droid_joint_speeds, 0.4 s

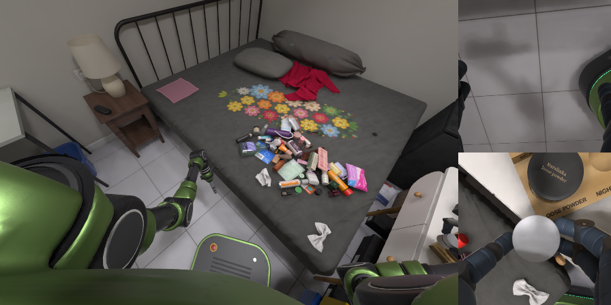R joints 67 19 113 37 -101 109, 343 -690 346, 8 -36 -93, -97 -23 0, 36, tips 0 -26 145, 12 27 146, -12 27 146. L joints 10 13 63 24 -106 36, 483 247 -7, 5 0 -100, -69 -73 -3, 126, tips 0 75 145, 12 -74 147, -12 -74 147. Torso joints 453. Base. Camera 102 17 947, 55 14 -82, 25 -97 0

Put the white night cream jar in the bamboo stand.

[0.25, 0.28, -0.47, -0.30, 0.38, 0.24, 0.83, 0.000, 0.000, 0.000, 0.000, 0.000, 0.000, 0.000, 0.000, 0.000, 0.00, 0.00, 0.00, 0.00, 0.00, 0.00, 0.00, 0.000, 0.000, 0.000, 0.000, 0.000, 0.000, 0.000, 0.000, 0.000, 0.000, 0.000, 0.000, 0.000]
